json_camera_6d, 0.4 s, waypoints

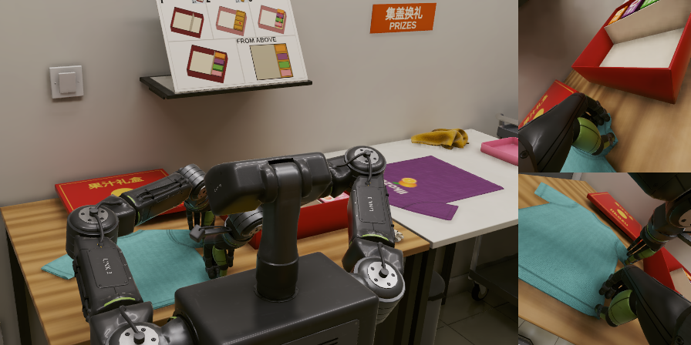R -94 233 1332, -4 93 38, -49 -34 80, 18, tips 15 31 124, 21 63 125, 4 64 125, -12 64 121, -27 65 109. L -132 161 1503, -4 92 39, -6 39 -92, 22, tips 15 -28 124, 21 -65 125, 4 -66 125, -13 -65 121, -27 -66 110. Base. Camera 731, 4 -93 -37
{"right": {"position": [-0.094, 0.233, 1.332], "rotation": [-0.872, 0.155, -0.465, -0.489, -0.344, 0.802], "gripper": 0.018, "thumb": [0.015, 0.031, 0.124], "index": [0.021, 0.063, 0.125], "middle": [0.004, 0.064, 0.125], "ring": [-0.012, 0.064, 0.121], "little": [-0.027, 0.065, 0.109]}, "left": {"position": [-0.132, 0.161, 1.503], "rotation": [0.997, 0.058, -0.044, -0.063, 0.390, -0.919], "gripper": 0.022, "thumb": [0.015, -0.028, 0.124], "index": [0.021, -0.065, 0.125], "middle": [0.004, -0.066, 0.125], "ring": [-0.013, -0.065, 0.121], "little": [-0.027, -0.066, 0.110]}, "base": [0.000, 0.000, 0.000]}

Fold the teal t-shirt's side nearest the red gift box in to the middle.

{"right": {"position": [-0.092, 0.236, 1.329], "rotation": [-0.872, 0.159, -0.464, -0.489, -0.341, 0.803], "gripper": 0.042, "thumb": [0.015, 0.016, 0.124], "index": [0.021, 0.078, 0.125], "middle": [0.004, 0.071, 0.125], "ring": [-0.012, 0.072, 0.121], "little": [-0.027, 0.074, 0.109]}, "left": {"position": [-0.133, 0.163, 1.504], "rotation": [0.997, 0.057, -0.044, -0.063, 0.388, -0.920], "gripper": 0.043, "thumb": [0.015, -0.019, 0.124], "index": [0.021, -0.080, 0.125], "middle": [0.003, -0.080, 0.125], "ring": [-0.013, -0.074, 0.122], "little": [-0.028, -0.076, 0.110]}, "base": [0.000, 0.000, 0.000]}
